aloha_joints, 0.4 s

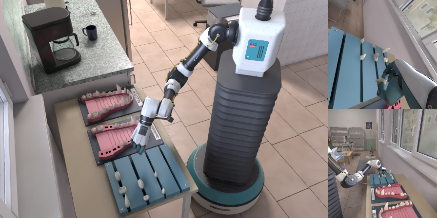R joints 9 34 97 23 -65 1, 501 -446 71, 6 -18 -98, 100 1 6, 2, tips 17 34 106, 19 57 108, 6 44 65, -10 42 58, -21 41 53. Torso joints 400. Base. Camera 1284 -139 1145, -70 -18 -69, -24 97 0
[0.160, 0.590, 1.694, 0.394, -1.126, 0.023, 0.02, 0.017, 0.034, 0.106, 0.019, 0.057, 0.108, 0.006, 0.044, 0.065, -0.010, 0.042, 0.058, -0.021, 0.041, 0.053, 0.400, 0.000, 0.000, 0.000]

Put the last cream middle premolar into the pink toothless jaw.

[-0.088, 1.065, 1.650, 1.226, -0.808, -0.525, 0.00, 0.018, 0.037, 0.105, 0.019, 0.054, 0.107, 0.006, 0.044, 0.066, -0.010, 0.042, 0.058, -0.021, 0.041, 0.053, 0.400, 0.000, 0.000, 0.000]
